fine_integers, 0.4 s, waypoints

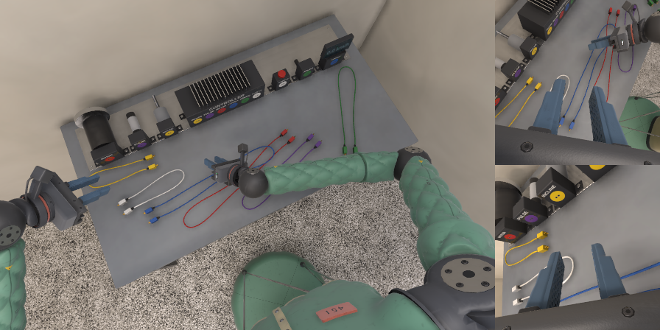R 633 21 127, 73 35 -58, -2 -85 -53, 31. L 603 291 434, 23 -65 -73, -95 -30 -3, 28. Base. Camera 316 57 1141, 24 -13 -96, -45 -89 1
63348,2080,12735,-23992,3228,-10356,3128,60268,29053,43389,20806,-15417,8568,2768,0,0,0

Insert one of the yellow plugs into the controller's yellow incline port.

61024,8734,9938,-22299,3930,-8900,3128,63869,27067,33696,20793,-17703,6257,2768,3,8,1
